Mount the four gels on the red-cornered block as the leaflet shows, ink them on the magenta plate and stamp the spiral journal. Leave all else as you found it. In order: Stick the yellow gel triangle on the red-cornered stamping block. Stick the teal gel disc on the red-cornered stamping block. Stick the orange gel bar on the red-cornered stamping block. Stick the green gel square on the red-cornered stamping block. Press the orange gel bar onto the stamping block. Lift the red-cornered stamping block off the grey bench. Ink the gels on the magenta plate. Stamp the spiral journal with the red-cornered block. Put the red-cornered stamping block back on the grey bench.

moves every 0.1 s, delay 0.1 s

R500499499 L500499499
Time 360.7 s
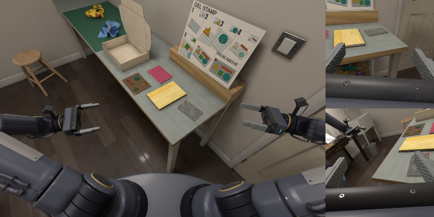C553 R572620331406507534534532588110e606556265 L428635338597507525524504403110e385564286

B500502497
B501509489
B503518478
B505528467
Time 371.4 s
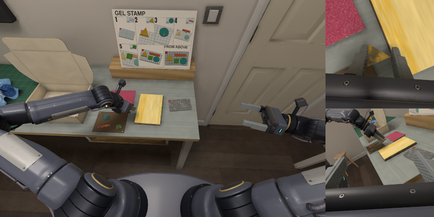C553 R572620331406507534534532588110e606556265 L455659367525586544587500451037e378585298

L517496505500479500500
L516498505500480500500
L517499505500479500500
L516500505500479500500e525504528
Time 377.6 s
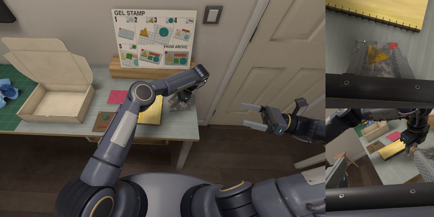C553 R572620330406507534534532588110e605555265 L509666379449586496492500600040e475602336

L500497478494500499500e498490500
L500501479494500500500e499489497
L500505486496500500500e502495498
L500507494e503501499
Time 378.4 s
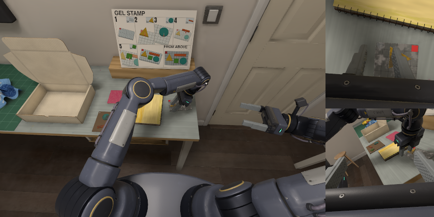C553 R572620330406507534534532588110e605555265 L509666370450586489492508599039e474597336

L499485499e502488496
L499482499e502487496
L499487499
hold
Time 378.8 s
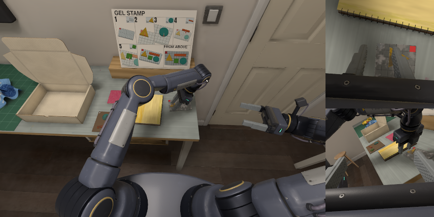C553 R572620330406507534534532588110e605555265 L509662370450586489492509599040e474593335

hold
hold
L492498498500502500512e495492499
L483496497501504500500e487482499
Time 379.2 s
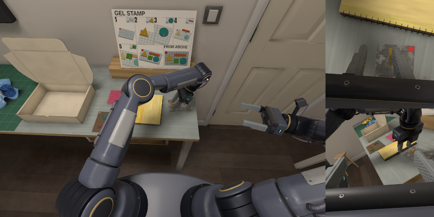C553 R572620330406507534534532588110e605556265 L509660370450586489492509599040e474593334

L468493496501507500500e472473499
L457491495501511501500e460470499
L450491494501513501500
L447491493502514501500
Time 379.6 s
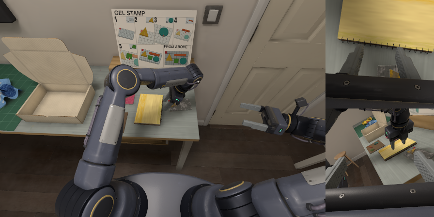C553 R572620330406507534534532588110e605556265 L495658369448586496504507600052e464583334

L446494493502514501500
L446497493501514501500
L447500493501513501500
L445500493502513501500
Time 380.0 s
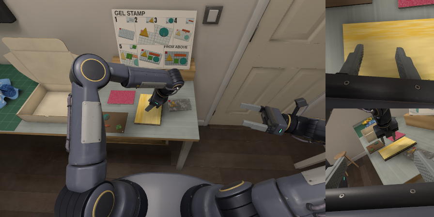C553 R572620330406507534534532588110e605556265 L474656366448585508524505597052e445571330

L446500493502514500500e456483480
L446500492501514500500
L448501493501514501500
L448502493502514501500
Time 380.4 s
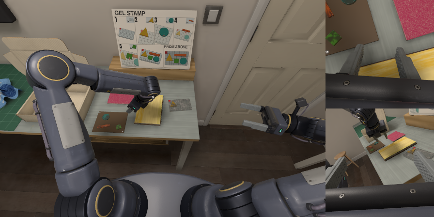C553 R572620330406507534534532588110e605556265 L455657364450584519540503591052e427563322

L448505493502514500500
L449508493502513500500
L451510493502513500500
L454510493502512500500e474495474
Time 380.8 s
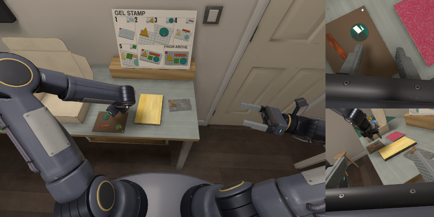C553 R572620330406507534534532588110e605556265 L431659362455583532560501580052e413557310

L466507495501509500500
L478505496501506500500
L489502498
hold
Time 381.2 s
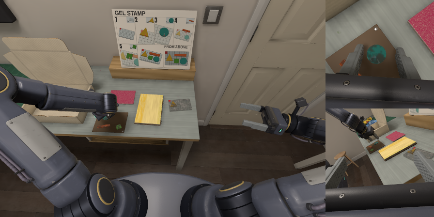C553 R572620331406507534534532588110e606556265 L419662360459583539569500573052e405555302

hold
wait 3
L501500500
hold
L500499500
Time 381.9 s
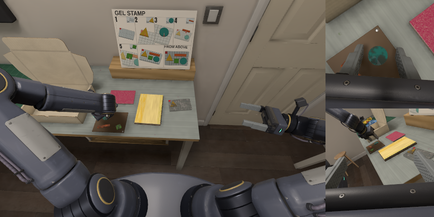C553 R572620331406507534534532588110e606556265 L418662360459583539569500573052e405555301

hold
hold
L499505499
L498510498
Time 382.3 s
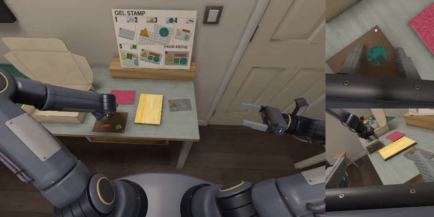C553 R572620331406507534534532588110e606556265 L419662360459583539569499573052e405555301

L497514498
L497514498500500501500
L498512499
L500508499500500500500
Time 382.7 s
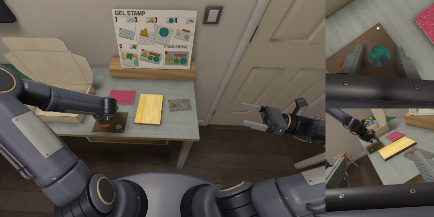C553 R572620331406507534534532588110e606556265 L418667360459582539569500573052e404558305

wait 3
L500500499500500500483
hold
hold
L499499500
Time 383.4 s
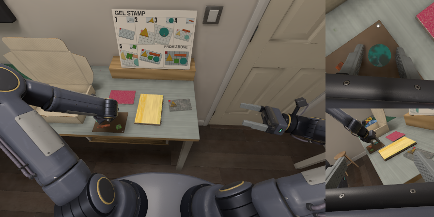C553 R572620330406507534534532588110e606556265 L418670360459582539569500573052e404560306

hold
hold
hold
hold
L501496499
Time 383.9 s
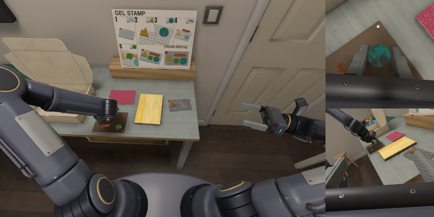C553 R572620330406507534534532588110e606556265 L418670360459582539569500573037e404560306

L503493500500501500500
L513488502500505500500
L525485504500509500500
L539482506500513500500
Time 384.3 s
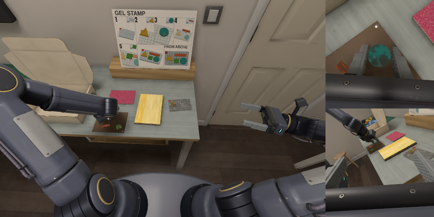C553 R572620330406507534534532588110e606556265 L419668360459582539569500572037e405558305

L548482508500516500500
L554484509500517500500
L555487510500518500500e513502511
L555491510500518500500e513506515
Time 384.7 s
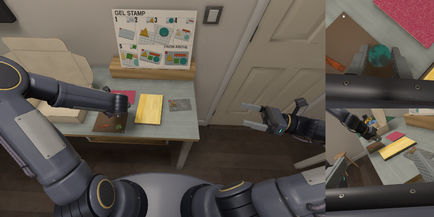C553 R572620331406507534534532588110e605556265 L438660364469582547584500555037e411556307

L555494509500519499500
L556498509500519499500
L557500509500519499500
L556500509501518500500
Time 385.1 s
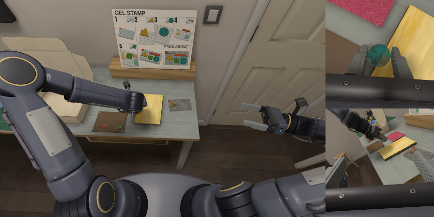C553 R572620331406507534534532588110e605555265 L461658368482583553595500531037e417558313

L556499508501518500500
L557499508500519500500
L556500508500519499500e520515519
L557501508500519499500
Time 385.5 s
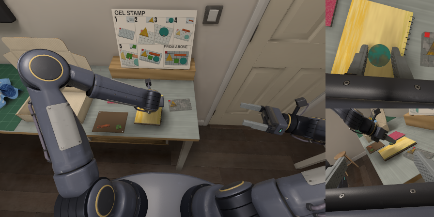C553 R572620330406507534534532588110e605555265 L484658371496583556600501506037e426562321

L557502508500519499500
L556503508501519500500
L555504507501518499500
L553506507500518499500
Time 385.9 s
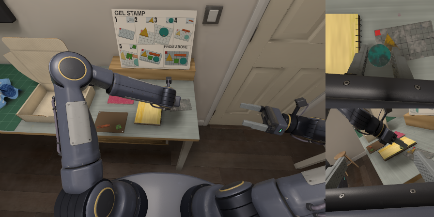C553 R572620330406507534534532588110e605556265 L508659375511583555598501479037e436569328

L550506507500517499500
L537504505500513499500
L525502502501509499500
L511500501
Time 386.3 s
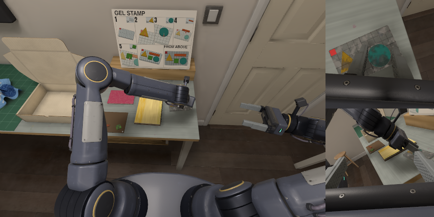C553 R572620330406507534534532588110e605555265 L528662378524583551590500457037e446576333

L503499499500501500500e501505502
L499499499
hold
hold
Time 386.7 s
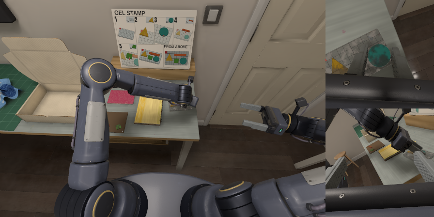C553 R572620330406507534534532588110e605555265 L531662378526583550589500454037e447577334

hold
hold
L498499499
hold
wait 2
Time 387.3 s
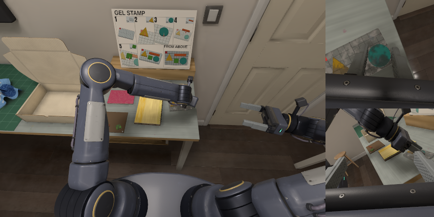C553 R572620330406507534534532588110e605555265 L531662378526583550589500454037e447577334

L499503500
L499507500
L499510499
L499511499
L500509499
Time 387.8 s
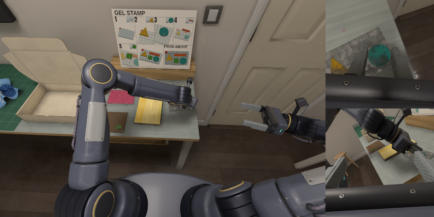C553 R572620330406507534534532588110e605555265 L531664378526583550589500454037e448579334

L500505499
L500501499
L499500499
hold
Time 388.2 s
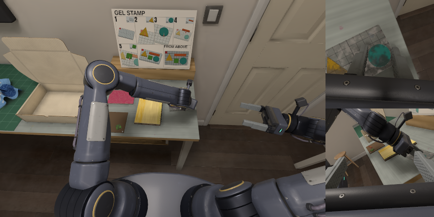C553 R572620330406507534534532588110e605555265 L531667378526583550589500454037e449580335

hold
L499499499500500500504
hold
hold
hold
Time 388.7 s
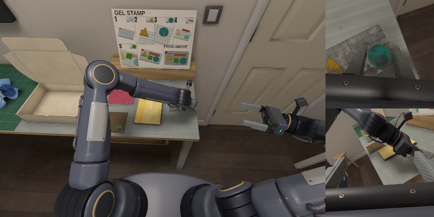C553 R572620330406507534534532588110e605555265 L531667378526583550589500454041e449580335

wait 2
L499495500
L498492500
L493490503502500502500
L487492505502500504500
L484496507503500505500
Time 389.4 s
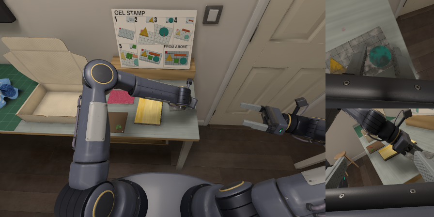C553 R572620330406507534534532588110e605555265 L530665378526583550589500454041e448579334

L484501508503500505500
L489505505
L495507501
L499506499
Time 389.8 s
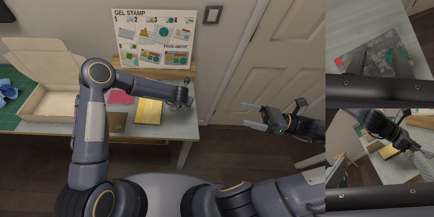C553 R572620330406507534534532588110e605555265 L525664381520582554589508454041e447577334

L499502499
L499497499
L499491499
L500484499
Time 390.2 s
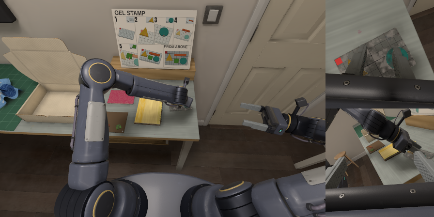C553 R572620330406507534534532588110e605555265 L524666382520582554589508454041e447578334

L500483499
L499488499
hold
hold
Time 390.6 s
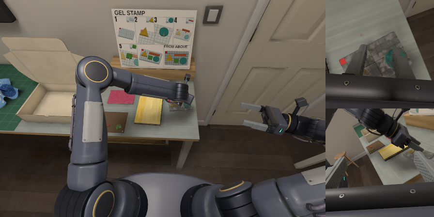C553 R572620330406507534534532588110e605555265 L524660382520582554589508454041e446575332

hold
L492498497500499500537
L483496494500497500500
L468494489500494499500
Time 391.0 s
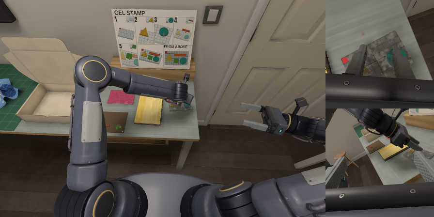C553 R572620330406507534534532588110e605555265 L522660381519582554589508455041e445574332

L457492485499492499500
L449491482499491499500e465481484
L447492481499491499500e464481481
L446495481500491499500e465482478
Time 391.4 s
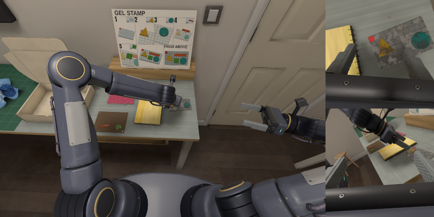C553 R572620330406507534534532588110e605555265 L508657376515582555593507464078e434567327

L445497481500491499500e468483475
L446498481499490499500e469484474
L444499480499490499500
L445501481499490499500
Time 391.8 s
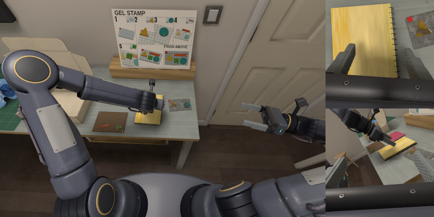C553 R572620330406507534534532588110e605556265 L483655368509582556597505478078e420560317

L445501481500490499500
L444501481500490499500
L446501480500491499500
L445502480499490499500
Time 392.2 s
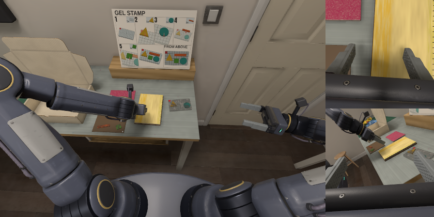C553 R572620330406507534534532588110e605556265 L464656361503582557599503490078e410554304

L444503480499490499500
L445506481500490499500
L446509481500490499500e486496472
L448510482500491499500e486498476
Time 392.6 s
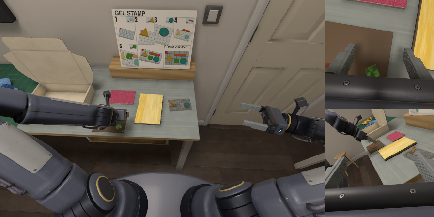C553 R572620331406507534534532588110e605556265 L441657354497583556600501503078e404549289

L452509483500492499500e489499478
L462507486500493499500
L476505490500495500500
L489502495
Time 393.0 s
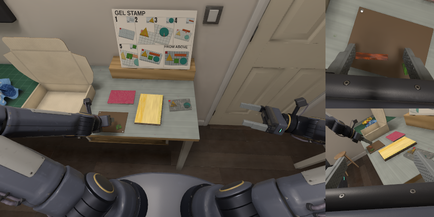C553 R572620331406507534534532588110e606556265 L421662347492583555599499516078e400548280

L496500498
hold
hold
hold
hold
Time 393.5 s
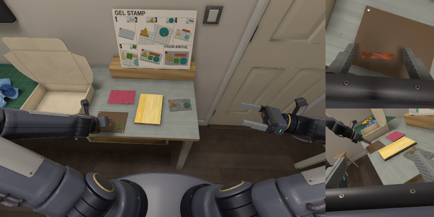C553 R572620331406507534534532588110e606556265 L419662346490583555599500517078e399548279

hold
L501500500
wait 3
L499504499
L498510499
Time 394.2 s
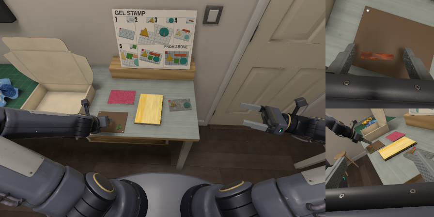C553 R572620331406507534534532588110e606556265 L420662347490583555599500517078e399548280

L498514499
L499514499
L499511499
L499508499
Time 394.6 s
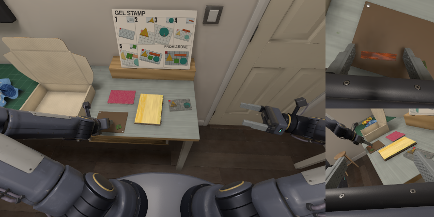C553 R572620331406507534534532588110e606556265 L419667347490583555599500517078e394553284

hold
hold
hold
L500500499499500499483
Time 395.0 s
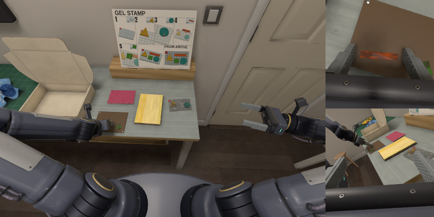C553 R572620331406507534534532588110e606556265 L419669347490583555599500517078e392556285

hold
L500499499500500500500
hold
hold
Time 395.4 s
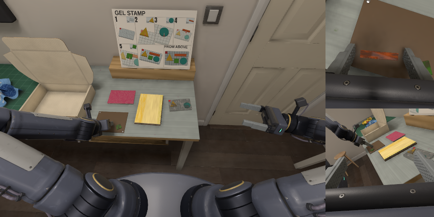C553 R572620331406507534534532588110e606556265 L419669347491583555599500517078e393555285

hold
hold
L500500499500501500497
hold
hold
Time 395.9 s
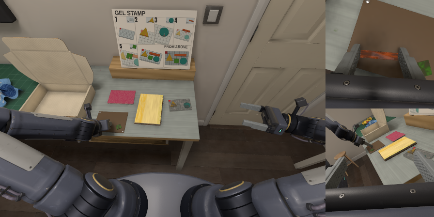C553 R572620331406507534534532588110e606556265 L419669346491583555599500516062e393555285

L500497500
L503493501
L512488504
L524484508
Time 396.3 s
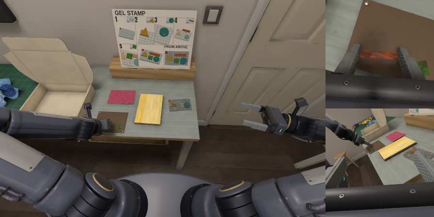C553 R572620331406507534534532588110e606556265 L420668347491583555599500516061e394554284

L537482513
L545482517500501500500
L550484518
L551487518500502500500
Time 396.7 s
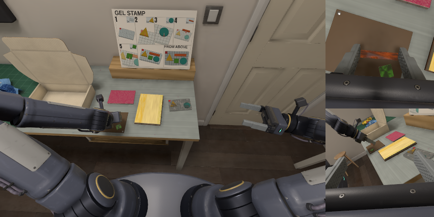C553 R572620331406507534534532588110e606556265 L433662352491583555599500516061e401551290

L552491518e515511535
L552495519
L552498519500501499500
L552499519501502499500
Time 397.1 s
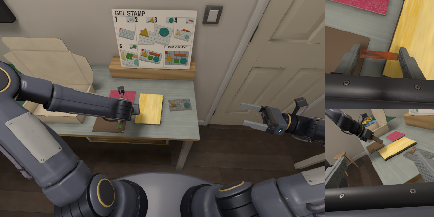C553 R572620331406507534534532588110e605556265 L457658361492583555599500514061e408555303

L552499519
L554499519
L553500519500501500500e535519532
L552500519500502500500e535520528
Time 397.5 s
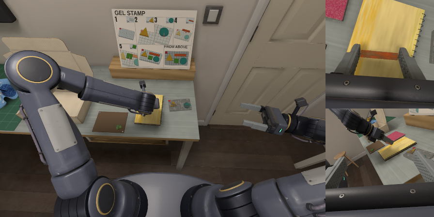C553 R572620330406507534534532588110e605556265 L479658368493583555599500512061e420561318

L552500519e537520525
L551501518
L551503518501501500500
L551505519501502500500
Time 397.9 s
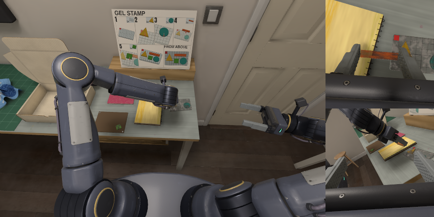C553 R572620330406507534534532588110e605556265 L500659376494583555599500511061e436569328

L550506519
L546506517500501499500
L534504512500501499500
L523502508
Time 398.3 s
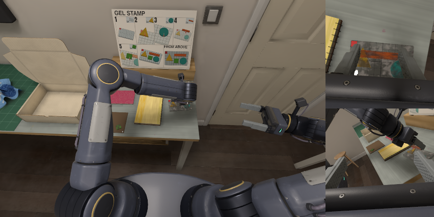C553 R572620330406507534534532588110e605555265 L518661383495583555600500509061e453578333

L510500504
L503499501
hold
hold
hold
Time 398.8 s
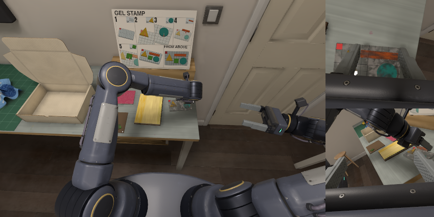C553 R572620330406507534534532588110e605555265 L525662385495583555600500509061e458581334

hold
L498499499
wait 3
L499503499
L499507500
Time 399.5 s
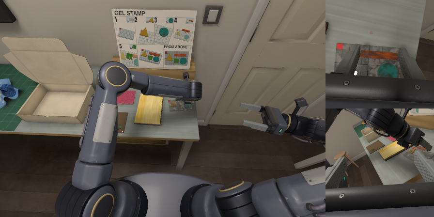C553 R572620330406507534534532588110e605556265 L524662385496583555600500509061e458580334

L499511500
L499511500
L499509499
L499506499
